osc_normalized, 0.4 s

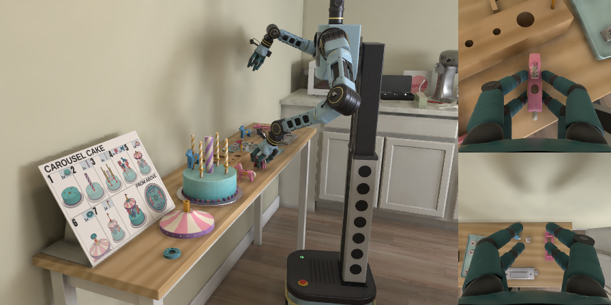R 447 -453 1243, 48 -13 -86, -26 -97 0, 34, tips 19 -25 131, 19 25 131, -19 25 131, -19 -25 131. L 361 197 894, 44 -38 -81, -66 -76 0, 16, tips 19 16 131, 19 -16 131, -19 -10 131, -19 11 130. Base. Camera 235 1983 1483, 14 -95 -29, -99 -14 0

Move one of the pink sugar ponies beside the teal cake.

[0.000, 0.000, 0.000, 0.000, 0.000, 0.000, 0.38, 0.000, 0.000, 0.000, 0.000, 0.000, 0.000, 0.000, 0.000, 0.000, 0.000, 0.000, 0.000, 0.035, 0.019, 0.227, 0.001, 0.004, 0.167, 0.98, 0.000, 0.000, 0.000, 0.000, 0.000, 0.000, 0.000, 0.000, 0.000, 0.000, 0.000, 0.000, 0.000, 0.000, 0.000]
